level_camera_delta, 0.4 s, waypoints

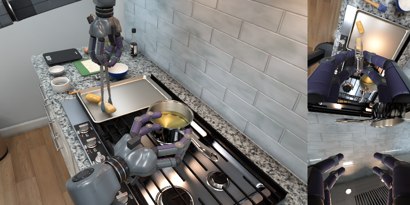R 63 462 522, 67 2 74, -74 0 67, 83, tips 22 -51 176, 22 51 176, -22 51 176, -22 -51 176. L -162 443 883, -3 100 3, 68 0 74, 16, tips 22 17 177, 22 -18 176, -22 -6 170, -22 7 171. Camera 744, 2 58 82, 100 -4 0

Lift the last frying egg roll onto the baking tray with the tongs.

R499500500500500500499t500499500i500500500m500500500r500500500 L499505499500500500486t500474487i499538479m500519490r500481490
